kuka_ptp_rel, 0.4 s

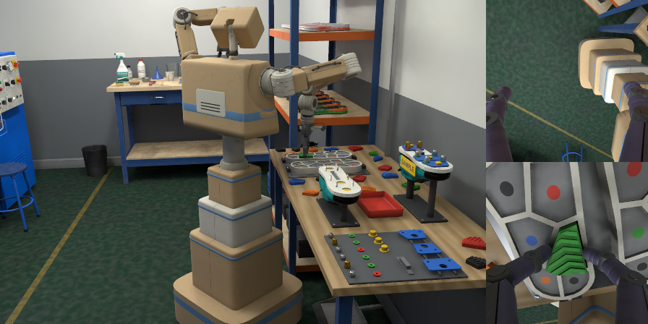R joints 105 26 -121 135 -62 -8 -20, 258 -206 51, -1 2 -100, -84 -55 0, 34, tips 0 -25 146, 0 25 146. L joints -4 146 30 108 -82 58 -138, 286 373 384, 0 0 -100, 0 -100 0, 126, tips 0 75 146, 0 -74 147. Torso joints 487. Base. Camera -1323 -1494 649, 65 70 -30, 73 -68 -2

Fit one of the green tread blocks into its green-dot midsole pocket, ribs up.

R: PTP_REL {A1 -0.01, A2 0.05, A3 0.00, A4 -0.02, A5 -0.01, A6 0.00, A7 -0.06}
R: GRIP(40.7)
R: SET_thumb({thumb_x 0.0, thumb_y -4.2, thumb_z 0.5})
R: SET_index({index_x 0.0, index_y 4.8, index_z 0.5})
